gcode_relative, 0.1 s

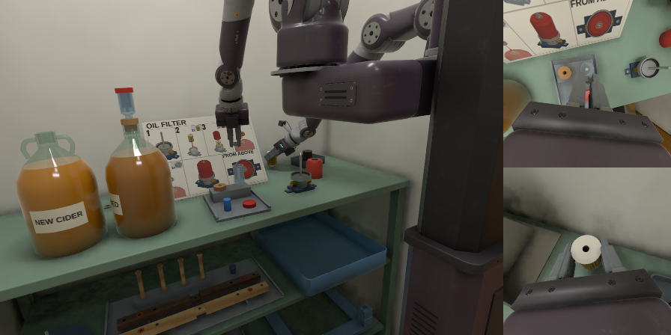R 706 -87 60, 71 37 -60, 47 -88 0, 45. L 447 184 201, 38 -17 -91, -41 -91 0, 12. Base. Camera -354 499 361, 87 -40 -28, -43 -90 -6

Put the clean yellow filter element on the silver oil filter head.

T1 G91 G1 X-12.7 Y1.6 Z15.9 A-0.2 B0.3 C1.7 S38.6
T2 G91 G1 X0.0 Y0.0 Z0.0 A0.0 B0.0 C0.0 S8.7
